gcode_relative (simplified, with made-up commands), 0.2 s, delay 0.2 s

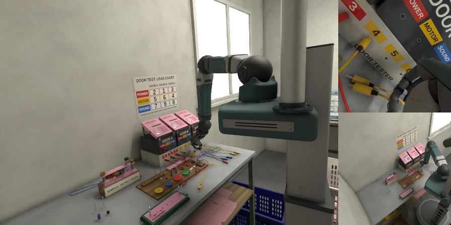R 490 -320 38, -5 -22 -98, 93 -36 3, 0, tips 18 37 106, 20 50 107, 7 44 67. Camera -76 733 527, 58 -79 -18, -81 -57 -10

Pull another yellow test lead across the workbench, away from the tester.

G91 G1 X-27.4 Y10.2 Z7.9 A4.9 B-2.6 C-8.3 S0.0
